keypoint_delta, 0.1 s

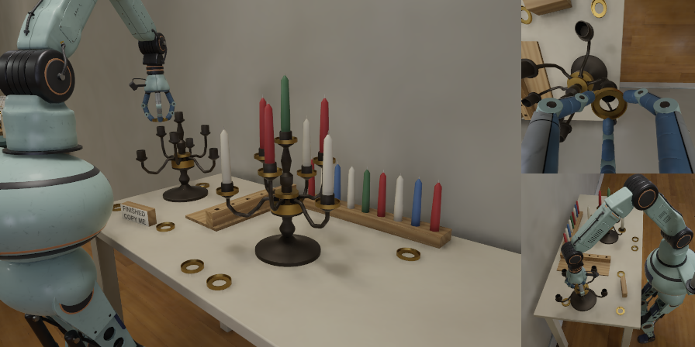R -367 172 1436, 1 100 -2, -24 3 97, 48, tips 0 -30 146, 29 17 146, -27 16 146. Base. Camera 1172, -1 26 96, 100 3 0

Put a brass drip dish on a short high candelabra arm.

R499509500494500512501500484t500513496i485491495m516491494 B500500500
